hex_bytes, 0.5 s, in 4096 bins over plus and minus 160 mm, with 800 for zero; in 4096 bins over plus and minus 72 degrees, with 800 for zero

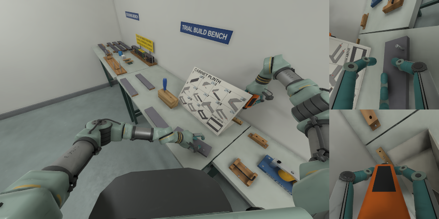R 503 451 504, 3 100 2, -90 1 44, 36, tips 0 -29 145, 26 14 145, -16 10 145. L 197 582 316, 81 56 17, -9 42 -90, 40, tips 0 27 146, 25 -14 146, -24 -14 147. Base. Camera 621, 0 71 70, 100 0 0

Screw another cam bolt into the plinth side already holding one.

8177D76EE800800800D9D800800800800800800800800800800800800800800800AA9800800800800800800800800800800800800
